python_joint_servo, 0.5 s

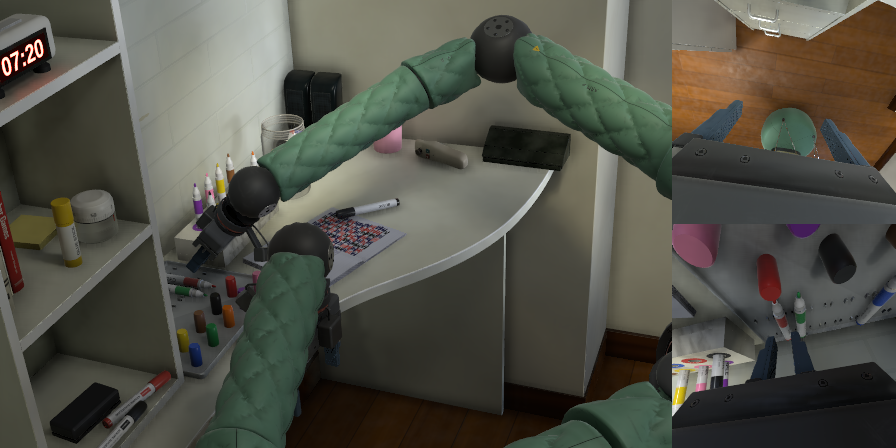R joints 107 28 -120 87 67 -48 -110, 1009 -107 813, 64 4 -77, -6 100 0, 21. L joints 88 53 -79 126 94 -98 74, 613 188 865, 0 0 -100, 0 -100 0, 110. Torso joints 461. Base. Camera 9 1191 1768, 42 -77 -49, -89 -45 -7
right.servo_j([1.875, 0.487, -2.093, 1.518, 1.173, -0.842, -1.918])
right.gripper.move(0.021)
left.servo_j([1.536, 0.917, -1.380, 2.198, 1.642, -1.715, 1.284])
left.gripper.move(0.110)
torso.move(0.461)
base.move(0.000, 0.000, 0.000)

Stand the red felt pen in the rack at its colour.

right.servo_j([1.831, 0.461, -2.091, 1.450, 1.168, -0.814, -1.939])
base.move(0.000, 0.000, -0.001)
